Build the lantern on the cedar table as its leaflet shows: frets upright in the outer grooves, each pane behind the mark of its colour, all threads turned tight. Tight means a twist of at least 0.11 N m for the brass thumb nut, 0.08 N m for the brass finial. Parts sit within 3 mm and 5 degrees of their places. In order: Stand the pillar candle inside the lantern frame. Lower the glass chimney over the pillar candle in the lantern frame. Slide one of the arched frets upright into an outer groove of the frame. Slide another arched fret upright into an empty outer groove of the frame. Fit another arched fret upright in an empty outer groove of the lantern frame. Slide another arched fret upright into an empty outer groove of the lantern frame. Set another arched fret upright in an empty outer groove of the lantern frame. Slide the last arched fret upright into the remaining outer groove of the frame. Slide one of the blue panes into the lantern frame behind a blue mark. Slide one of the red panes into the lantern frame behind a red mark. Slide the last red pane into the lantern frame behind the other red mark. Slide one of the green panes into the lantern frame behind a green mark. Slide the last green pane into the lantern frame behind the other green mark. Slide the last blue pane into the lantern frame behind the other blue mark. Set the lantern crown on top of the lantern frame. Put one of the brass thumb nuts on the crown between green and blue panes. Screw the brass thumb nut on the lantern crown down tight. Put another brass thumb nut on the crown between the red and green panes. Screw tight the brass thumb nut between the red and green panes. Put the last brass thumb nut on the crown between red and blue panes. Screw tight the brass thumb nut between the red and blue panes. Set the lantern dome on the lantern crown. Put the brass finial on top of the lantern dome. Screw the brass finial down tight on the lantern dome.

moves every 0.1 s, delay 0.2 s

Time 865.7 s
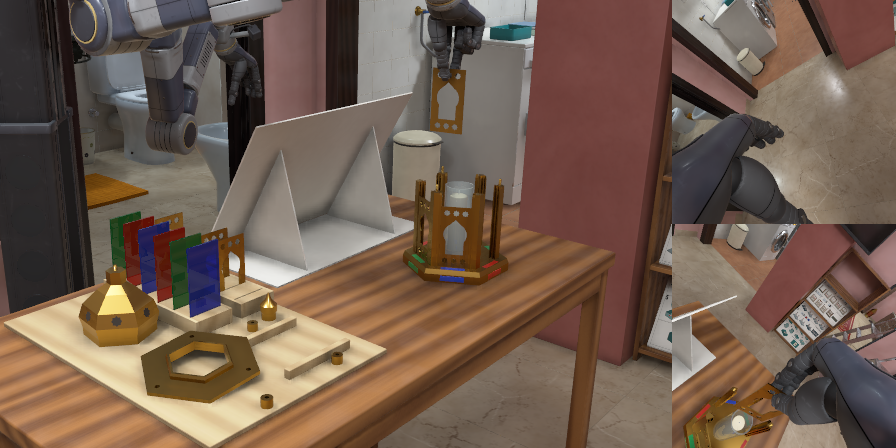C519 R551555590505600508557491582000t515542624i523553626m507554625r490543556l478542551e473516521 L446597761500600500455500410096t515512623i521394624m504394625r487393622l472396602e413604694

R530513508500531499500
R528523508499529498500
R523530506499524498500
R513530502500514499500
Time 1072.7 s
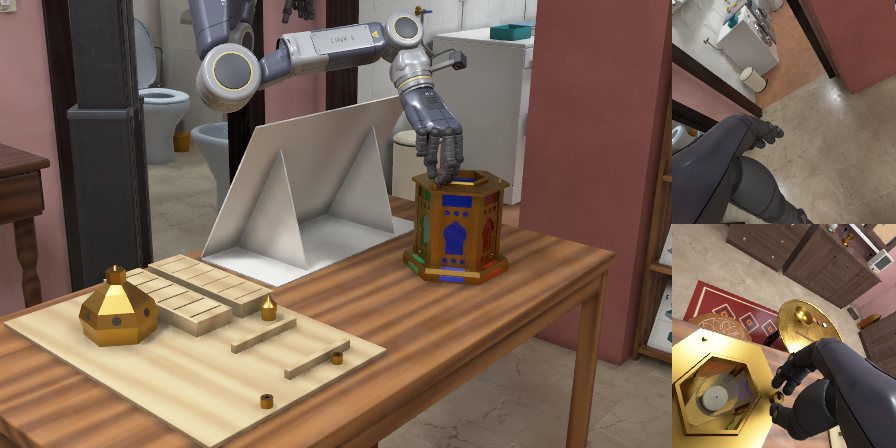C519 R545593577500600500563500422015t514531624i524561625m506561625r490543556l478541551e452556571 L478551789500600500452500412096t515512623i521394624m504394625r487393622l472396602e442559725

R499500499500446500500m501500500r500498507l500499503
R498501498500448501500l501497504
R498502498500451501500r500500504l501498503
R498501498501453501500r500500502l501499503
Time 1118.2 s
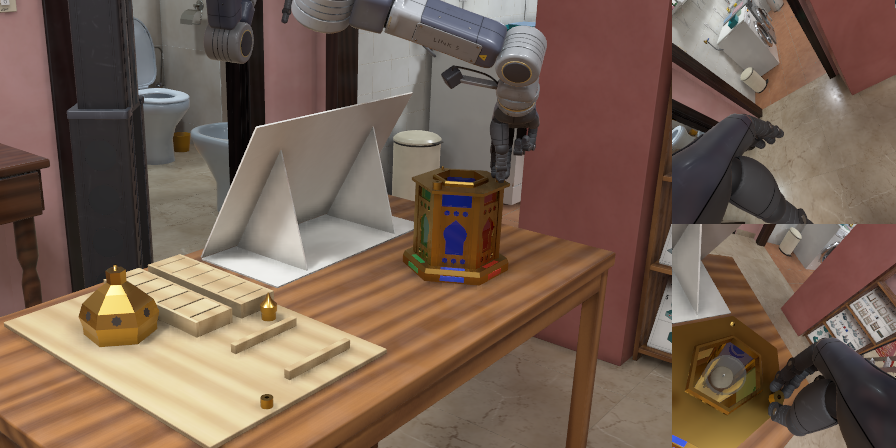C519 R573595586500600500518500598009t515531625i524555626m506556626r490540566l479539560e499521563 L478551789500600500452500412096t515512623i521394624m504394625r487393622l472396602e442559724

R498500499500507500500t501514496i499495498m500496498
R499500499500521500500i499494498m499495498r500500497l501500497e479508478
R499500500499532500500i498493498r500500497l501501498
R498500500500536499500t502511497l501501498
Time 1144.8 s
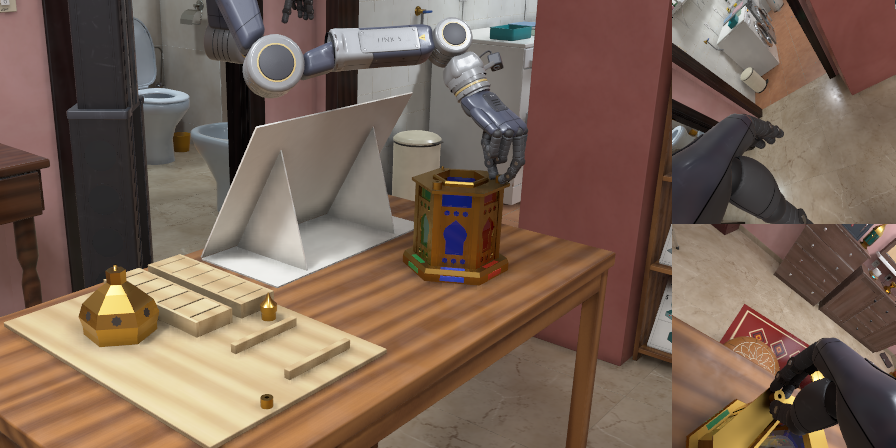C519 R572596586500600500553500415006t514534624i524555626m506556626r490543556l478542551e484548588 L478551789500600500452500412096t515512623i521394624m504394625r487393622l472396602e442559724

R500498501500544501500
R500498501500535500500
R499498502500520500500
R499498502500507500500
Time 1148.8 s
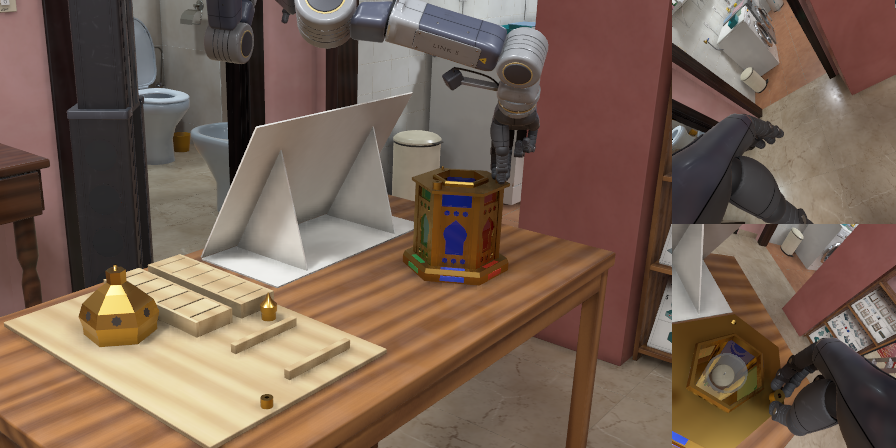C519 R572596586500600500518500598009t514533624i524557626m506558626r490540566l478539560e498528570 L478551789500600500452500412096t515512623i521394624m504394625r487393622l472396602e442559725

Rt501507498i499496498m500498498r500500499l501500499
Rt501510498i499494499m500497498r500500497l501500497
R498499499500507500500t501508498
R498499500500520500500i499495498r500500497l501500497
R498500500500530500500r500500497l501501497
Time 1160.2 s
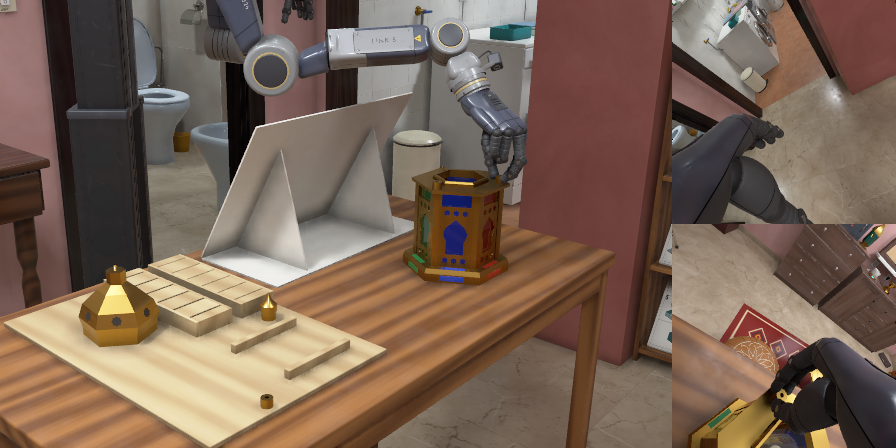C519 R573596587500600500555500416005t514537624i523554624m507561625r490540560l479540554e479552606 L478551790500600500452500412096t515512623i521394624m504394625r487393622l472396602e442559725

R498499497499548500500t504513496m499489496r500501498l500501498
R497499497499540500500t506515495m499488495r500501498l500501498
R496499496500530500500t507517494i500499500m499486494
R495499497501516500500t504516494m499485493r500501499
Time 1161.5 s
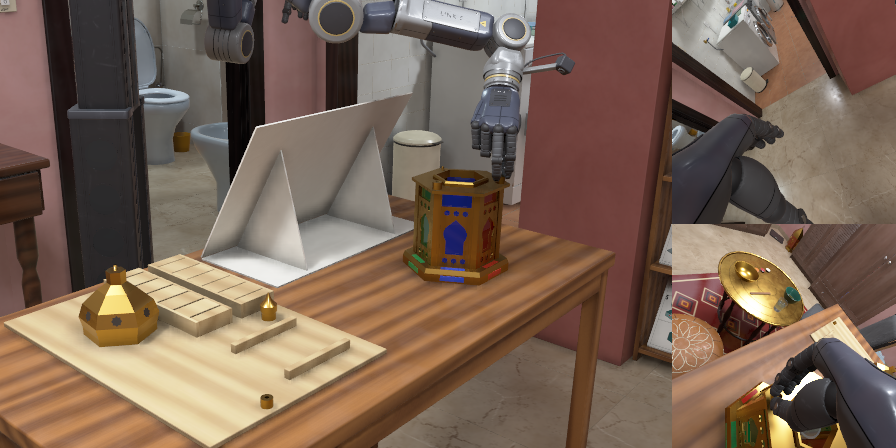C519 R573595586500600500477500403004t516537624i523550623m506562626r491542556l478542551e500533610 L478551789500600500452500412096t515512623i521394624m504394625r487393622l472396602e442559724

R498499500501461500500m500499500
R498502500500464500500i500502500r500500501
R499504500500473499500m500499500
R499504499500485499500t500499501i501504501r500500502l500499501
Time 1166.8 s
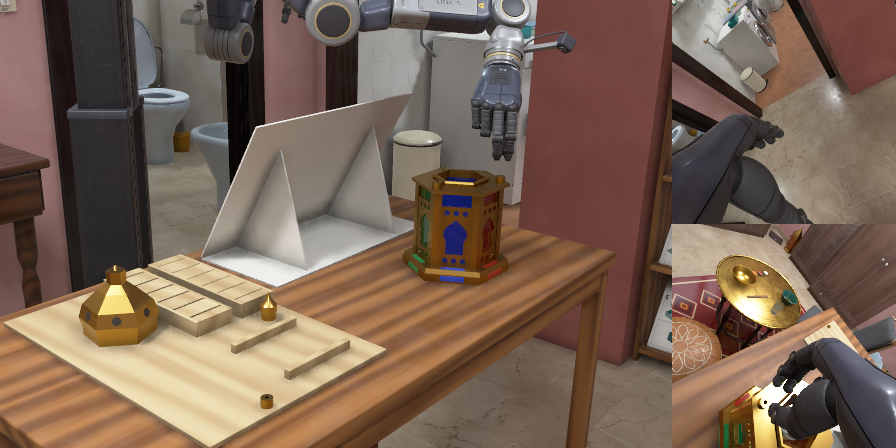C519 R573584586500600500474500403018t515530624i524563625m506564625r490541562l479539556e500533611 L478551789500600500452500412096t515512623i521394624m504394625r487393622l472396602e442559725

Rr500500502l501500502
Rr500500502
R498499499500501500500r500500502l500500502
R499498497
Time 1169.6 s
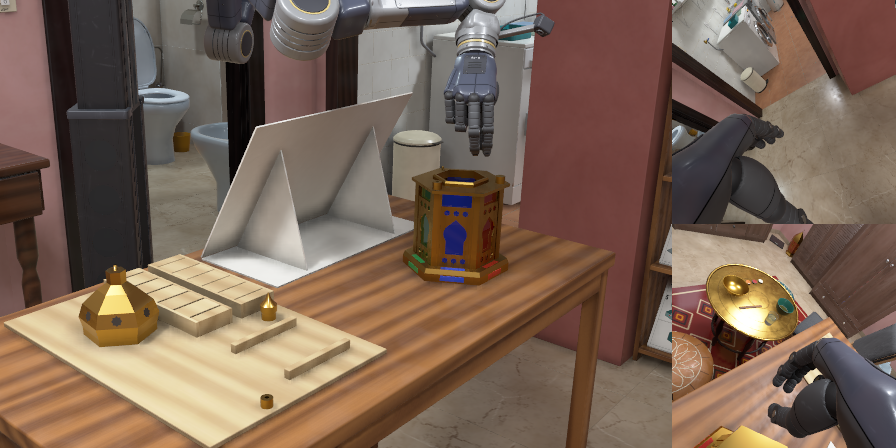C519 R558579562503600500477501403019t515530625i524563626m506564625r490541566l479539560e490531560 L478551789500600500452500412096t515512623i521394624m504394625r487393622l472396602e442559725

R493503500500500502500e499499498
hold
hold
hold
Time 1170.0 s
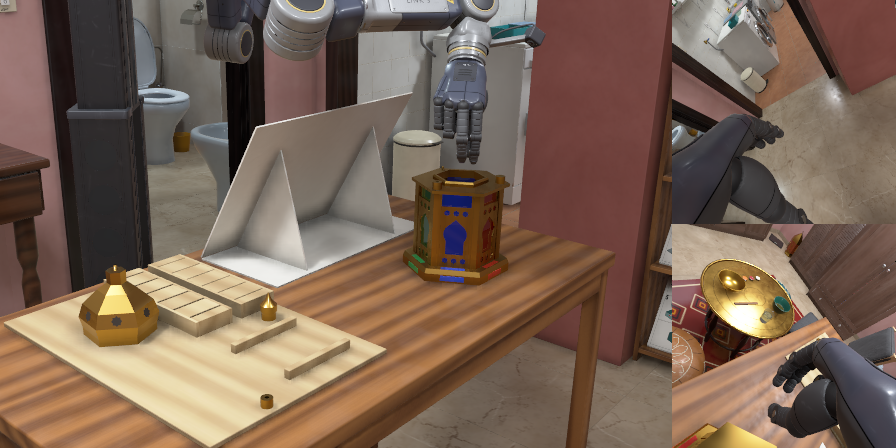C519 R555581562500600500478500403019t515530625i524563626m506564625r490541566l479539560e489531559 L478551789500600500452500412096t515512623i521394624m504394625r487393622l472396602e442559724

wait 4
R495498492500499500500
R490499481
R484507466500498500500
R479517454500497500500e469507479
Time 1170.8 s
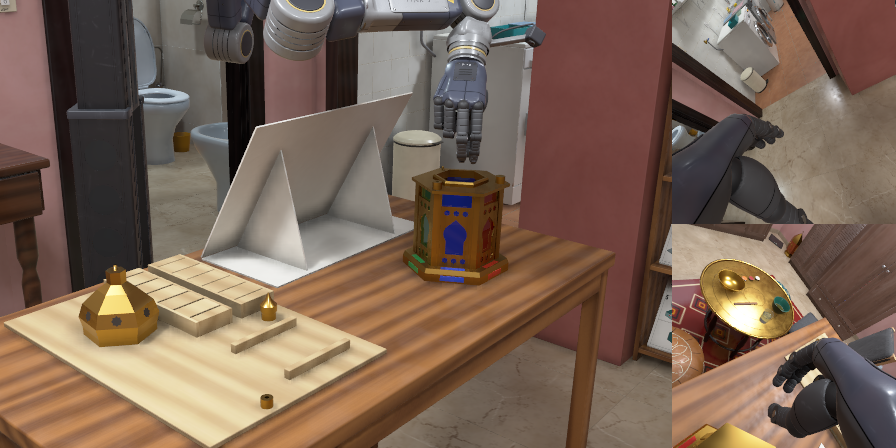C519 R554580560500600500479500402019t515530625i524563626m506564625r490541566l479539560e486531557 L478551789500600500452500412096t515512623i521394624m504394625r487393622l472396602e442559724

R475522449500497500500e464507479
R474522448500497500500e464507483
R473521450500497500500e464506486
R472521451500497499500e464505488
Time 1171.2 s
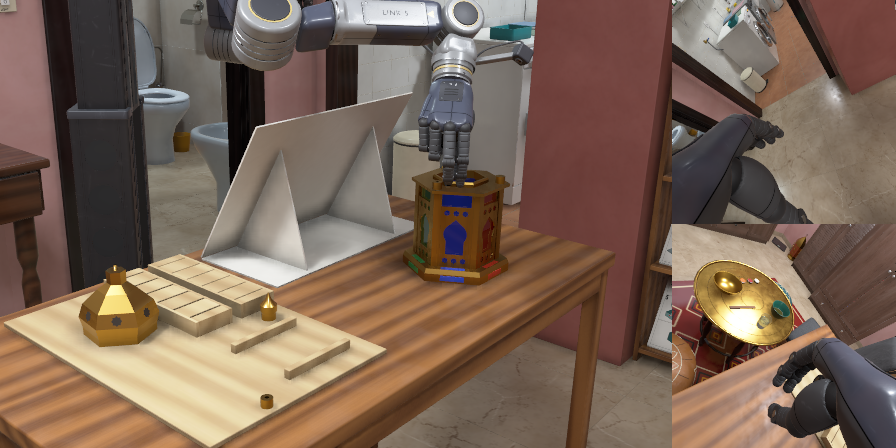C519 R545588540500600500482500402019t515530625i524563626m506564625r490541566l479539560e471534548 L478551789500600500452500412096t515512623i521394624m504394625r487393622l472396602e442559725

R469521452500497499500e464505490
R467521453500497500500e465504493
R464520455499497500500e466503496
R462519457499498500500e466503498
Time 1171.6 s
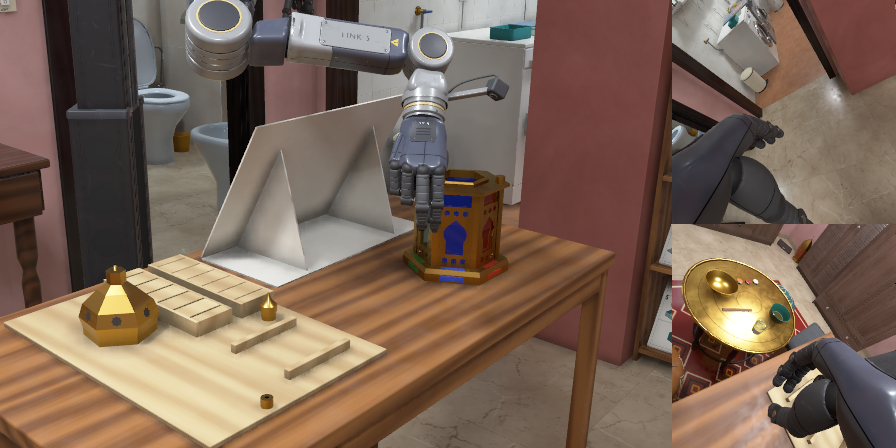C519 R532597519500600501487501401019t515530625i524563626m506564625r490541566l479539560e455536544 L478551789500600500452500412096t515512623i521394624m504394625r487393622l472396602e442559725

R459519458500498500500e467503499
R458518459500498500500e468501500
R457518461500498499500e470500501
R456518462499497499500e473499501
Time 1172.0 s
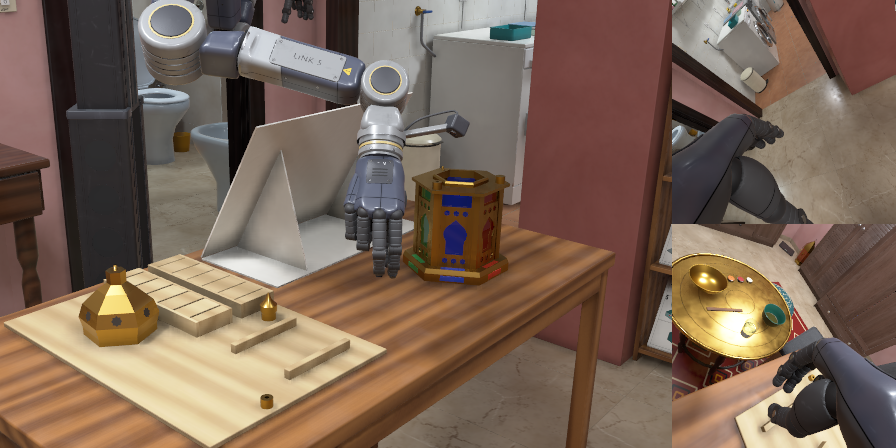C519 R516606500500600501491501400019t515530625i524563626m506564625r490541566l479539560e441537543 L478551789500600500452500412096t515512623i521394624m504394625r487393622l472396602e442559725

R456518461499497500500
R457518461500498500500
R458518462500498500500
R461518465
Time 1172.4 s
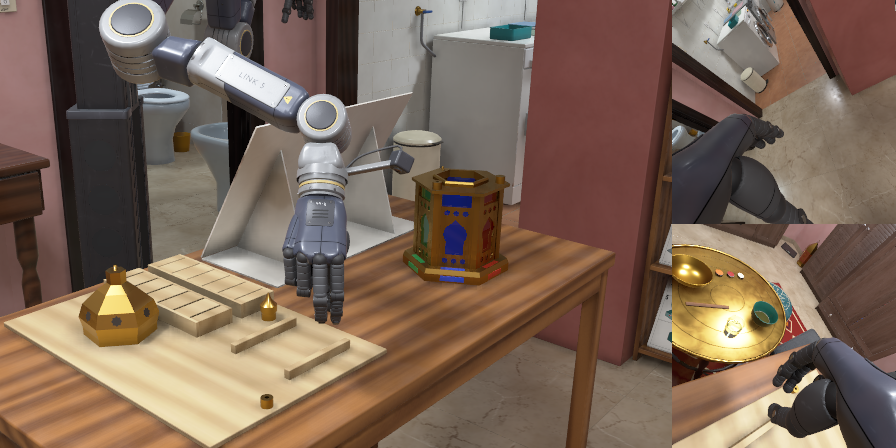C519 R497614483500600500495500400019t515530625i524563626m506564625r490541566l479539560e431537544 L478551789500600500452500412096t515512623i521394624m504394625r487393622l472396602e442559725

R473519477499499500500
R488519490
R496513498
R499504501e502499498
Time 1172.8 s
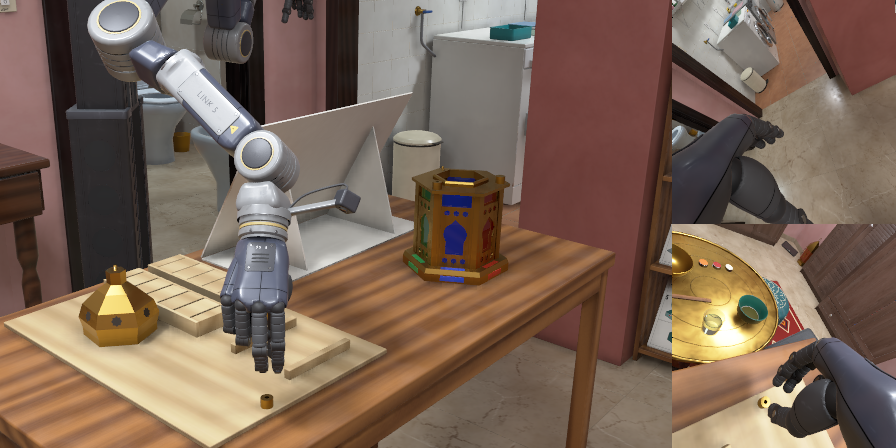C519 R483623470500600500497500400019t515530625i524563626m506564625r490541566l479539560e432537544 L478551789500600500452500412096t515512623i521394624m504394625r487393622l472396602e442559725

hold
hold
R499508501
R499518501501500499500
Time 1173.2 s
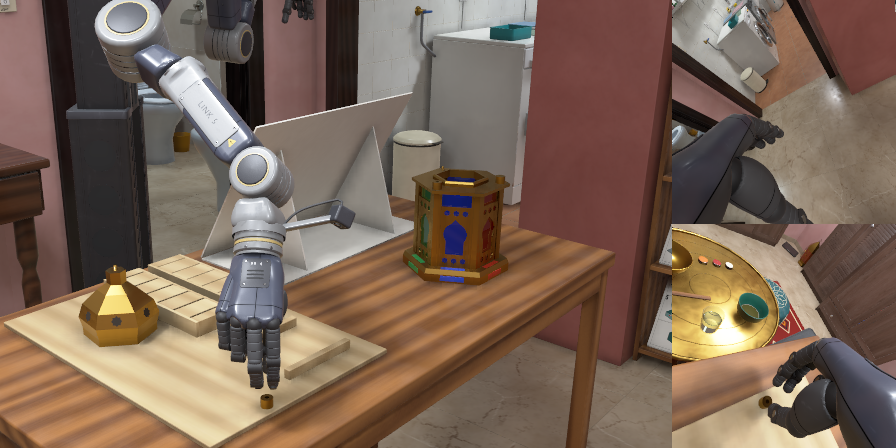C519 R483625470500600500497500400019t515530625i524563626m506564625r490541566l479539560e432536543 L478551789500600500452500412096t515512623i521394624m504394625r487393622l472396602e442559725

R500520501
R500516500
R499509500
hold
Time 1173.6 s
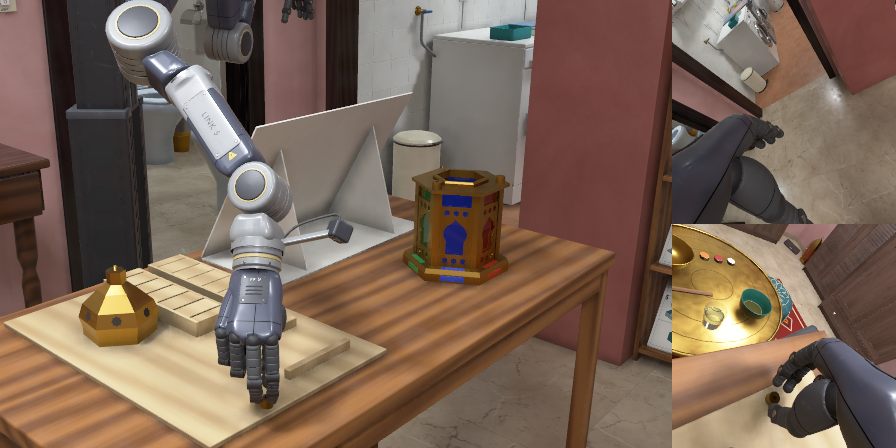C519 R483632470501600501497501400019t515530625i524563626m506564625r490541566l479539560e438538544 L478551789500600500452500412096t515512623i521394624m504394625r487393622l472396602e442559725

R499499501
hold
hold
hold
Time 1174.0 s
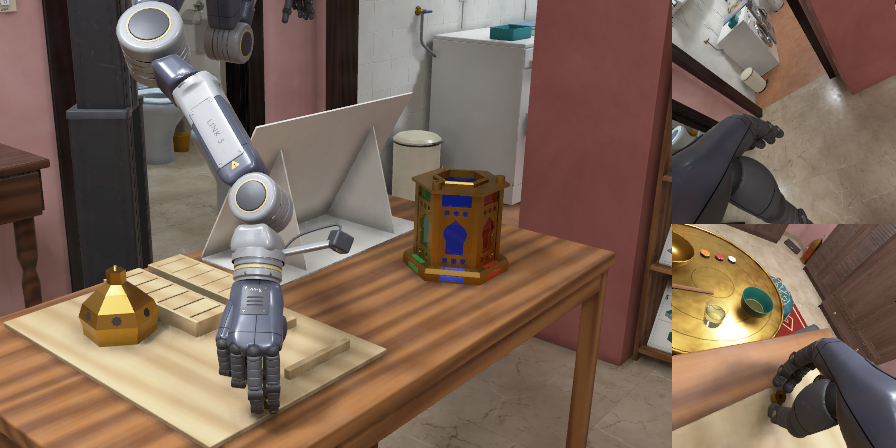C519 R483634470501600501497501400019t515530625i524563626m506564625r490541566l479539560e439538544 L478551789500600500452500412096t515512623i521394624m504394625r487393622l472396602e442559725

Rt500506500i500494500m500495500
hold
Rt500506500i500494500m500495500
Rt500504500i500494500m500495500
Rt501506498i500497499m500498499
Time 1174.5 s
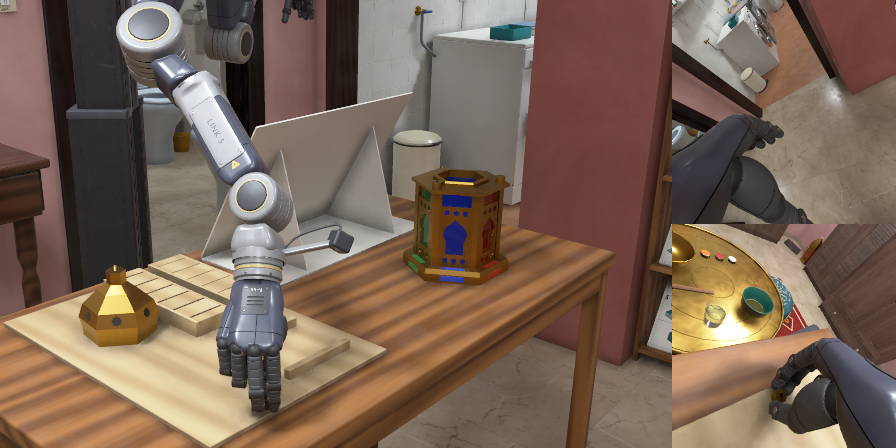C519 R483634470501600501497501400010t515534625i524558626m506560625r490541566l479539560e439538544 L478551789500600500452500412096t515512623i521394624m504394625r487393622l472396602e442559725

Rt501514495i499494497m500495497r500500498l500501498
Rt502521492i498492496m500492495r500500497l501500497
Rt502520492i498491496m499491495l501501497
R500494501m499490496r500500497l501501497
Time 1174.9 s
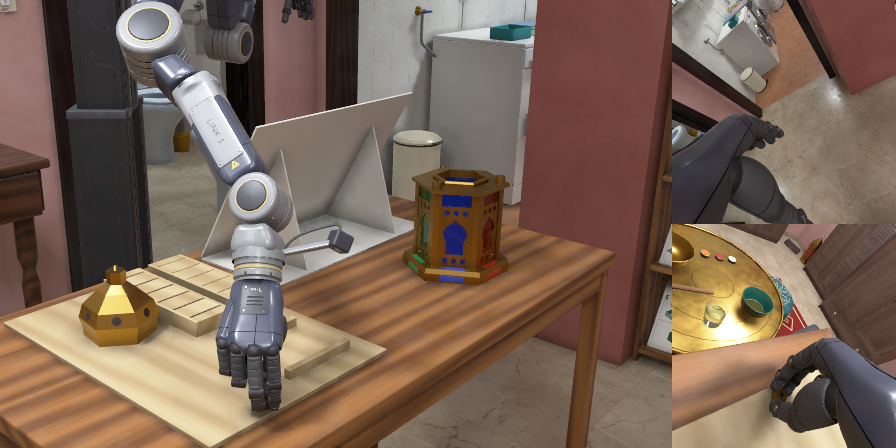C519 R483634470501600501497501400006t515537624i524556625m506560625r490541564l479539558e439538544 L478551789500600500452500412096t515512623i521394624m504394625r487393622l472396602e442559725

R501485502r500500497
R507479512500497500500t501518493m500489495l500500498
R519478530500493500500r500500497l500500498e476501505
R529478544500490500500e479503508
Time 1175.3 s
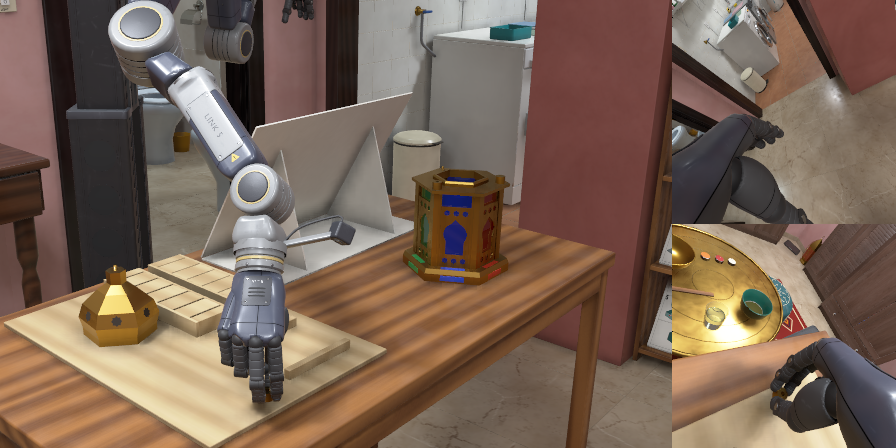C519 R485629472501600501499501400005t516538624i524556625m506560625r490541561l479540555e434538544 L478551789500600500452500412096t515512623i521394624m504394625r487393622l472396602e442559725

R533478549500489500500r500501497l500501498e486504508
R535479550500489500500e492504507
R535480550500489500500e497504505
R535479549500489500500r500501498l500501498e501504503
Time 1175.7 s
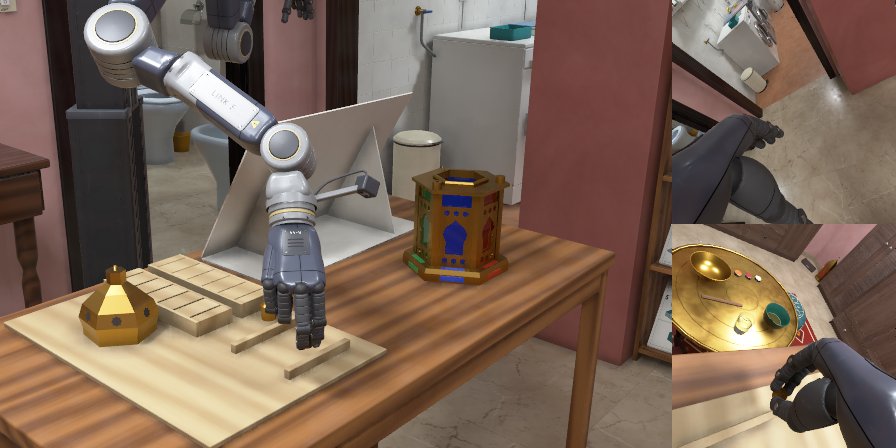C519 R499619492501600500514500401005t516538624i524556625m506560625r490541558l478541552e427540548 L478551789500600500452500412096t515512623i521394624m504394625r487393622l472396602e442558724

R534479549501488500500e505503501
R534479550501487500500e508501499
R532478550500485500500e510499497
R531478551500481500500e510497495
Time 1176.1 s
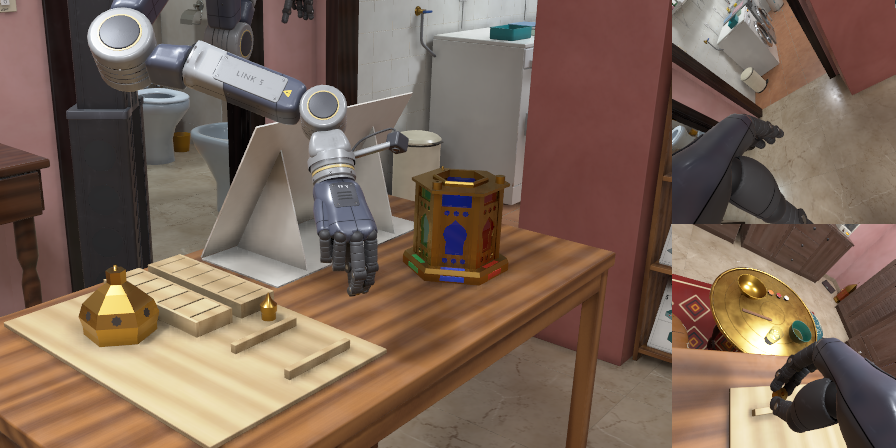C519 R514610513500600500532500405005t516538624i524556625m506560625r490542556l478542551e429541549 L478551789500600500452500412096t515512623i521394624m504394625r487393622l472396602e442559725

R529478551501477500500e510495492
R526479551501475500500e509492490
R523479550500472500500e510489487
R521480547500470500500e511486485
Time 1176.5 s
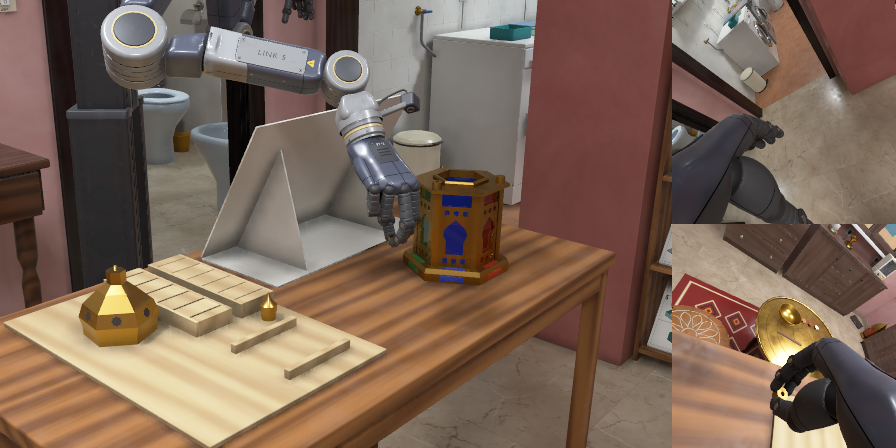C519 R527601536500600500560500420005t516538624i524556625m506560625r490542556l478542551e433539546 L478551789500600500452500412096t515512623i521394624m504394625r487393622l472396602e442559724

R519482544501470499500t500517493m500488494r499501500e512484484
R516483542501470499500
R513483539500470500500
R512484537500469500500
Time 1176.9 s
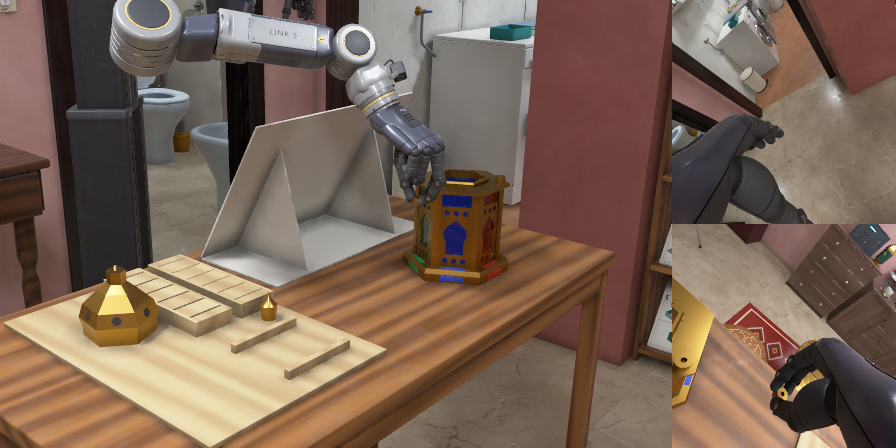C519 R536593555500600500589500455005t515537624i524555625m507560625r490543556l478542551e438532539 L478551789500600500452500412096t515512623i521394624m504394625r487393622l472396602e442559725

R511485536501469500500
R510485535501470500500e525468483
R509485534501470499500e529464485
R509486533500469499500
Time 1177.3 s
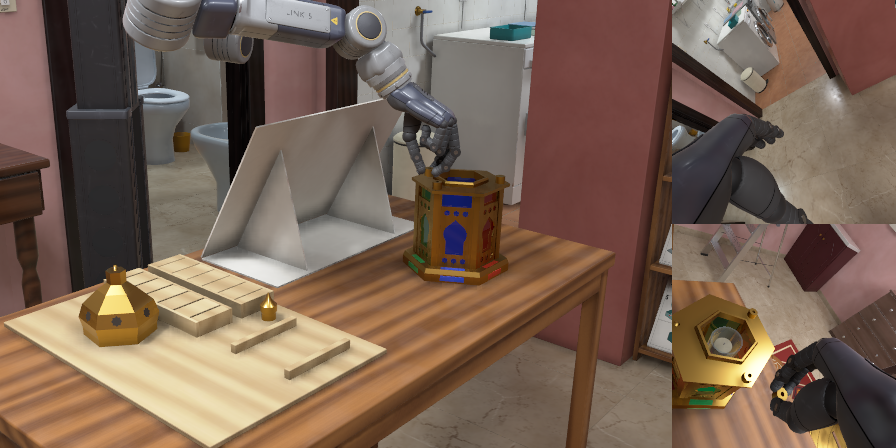C519 R541586571500600500600500500005t515537624i524555625m507560625r490543556l478542551e448521532 L478551789500600500452500412096t515512623i521394624m504394625r487393622l472396602e442559725

R508486533500469500500
R509486533501469500500
R509486533501469500500
R509489533500469500500
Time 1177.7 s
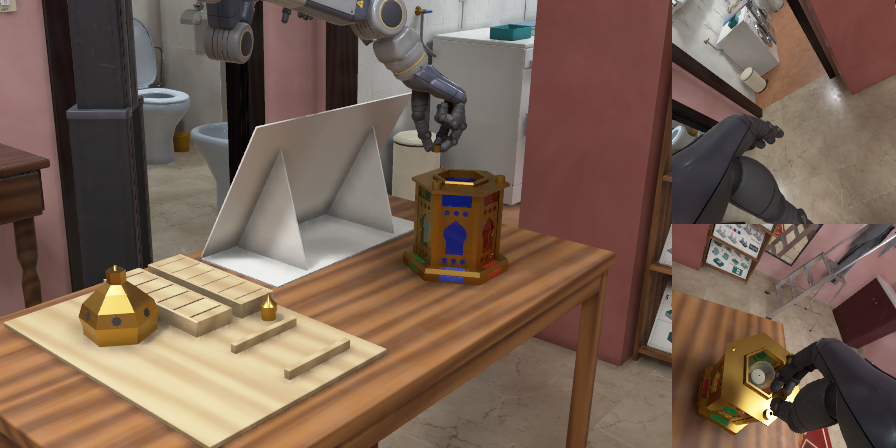C519 R545580586500600500589500545005t515537624i524555625m507560625r490543556l478542551e463504529 L478551789500600500452500412096t515512623i521394624m504394625r487393622l472396602e442559725

R509493534500469499500
R507506532501472500500
R505526526501476500500
R503536517500483500500
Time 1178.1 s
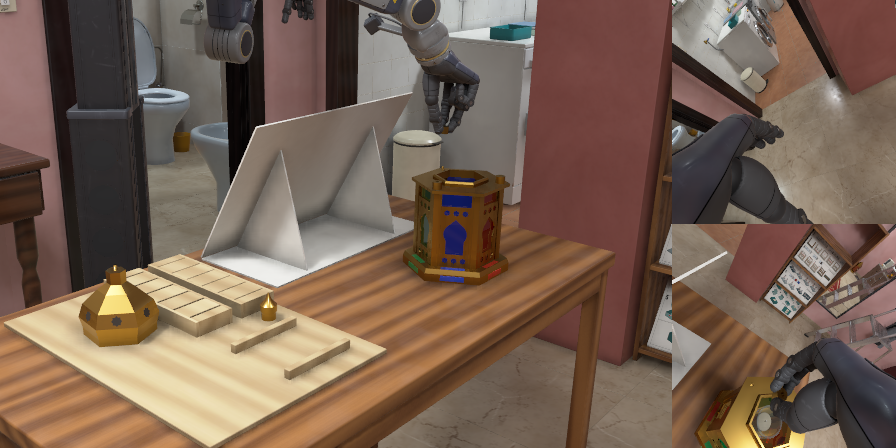C519 R549579600500600500561500580005t515537624i524555625m507560625r490543556l478542551e476505534 L478551789500600500452500412096t515512623i521394624m504394625r487393622l472396602e442559724

R501533507
R500522501t501518494i498493498m498488494e502513507
R498510500500500499500e500504502
hold
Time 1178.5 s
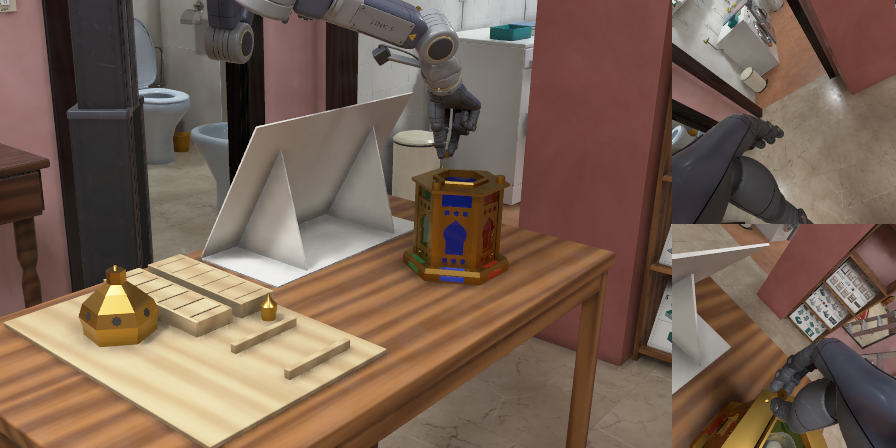C519 R551592605500600500548500588005t515537624i524555625m507560625r490543556l478542551e480516540 L478551789500600500452500412096t515512623i521394624m504394625r487393622l472396602e442559725

hold
hold
R499501499
R498503499
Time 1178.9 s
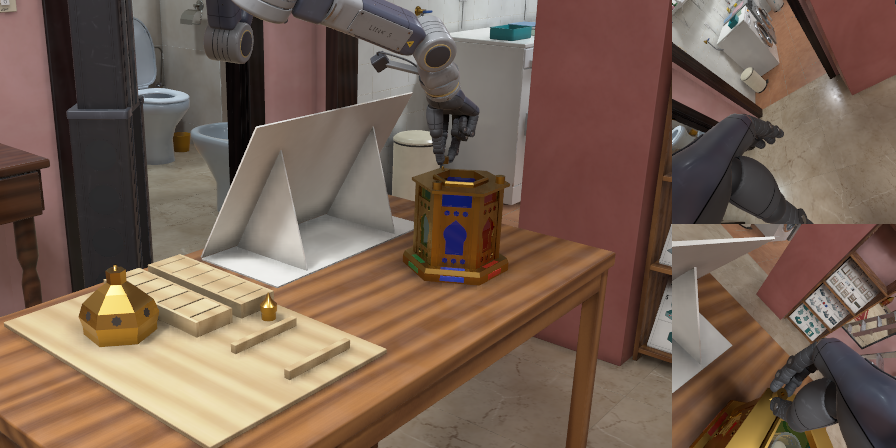C519 R550593605500600500548500588005t515537624i524556625m505559625r490543556l478542551e480516540 L478551789500600500452500412096t515512623i521394624m504394625r487393622l472396602e442559725

R498503499
R498502500
R499502500
R499503500
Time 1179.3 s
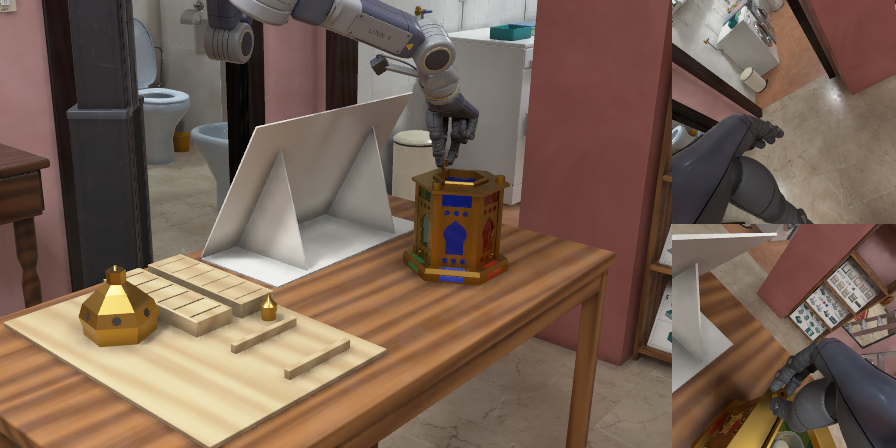C519 R550594605500600500548500588005t515537624i524556625m505559625r490543556l478542551e479517540 L478551789500600500452500412096t515512623i521394624m504394625r487393622l472396602e442559725

hold
hold
hold
hold
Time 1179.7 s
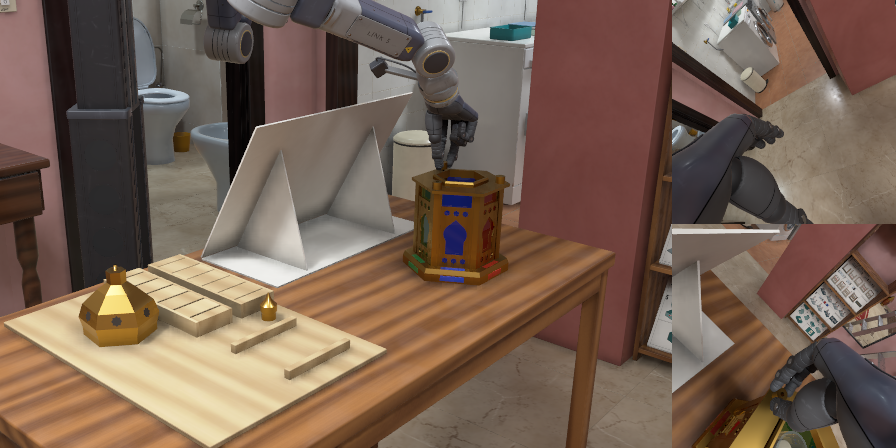C519 R550595605500600500548500588005t515537624i524556625m505559624r490543556l478542551e479517541 L478551789500600500452500412096t515512623i521394624m504394625r487393622l472396602e442559725

R500499500500502500500t500515495i498493498m501491496
R501499500500512500500t500513495i498494497
R501499500500523500500t500513496i498495498m501492497
R501499500500528500500t500513496m500493497e497494495
R500499500500528500500t500512496i499496499e487515500
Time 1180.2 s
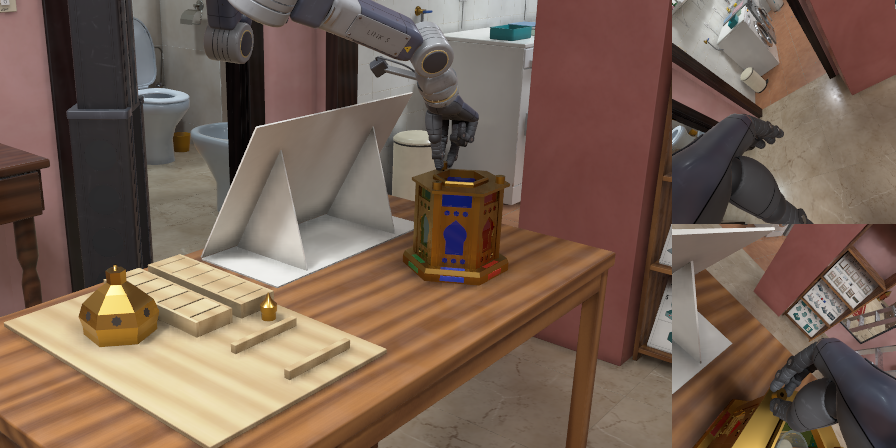C519 R550595605500600500558500581006t515536624i524555625m506559625r490543556l478542551e479515539 L478551789500600500452500412096t515512623i521394624m504394625r487393622l472396602e442559725

R500499500500528500500e480530505
R500499500500530500500
R500499500500535499500t500512496
R501499500499541499500
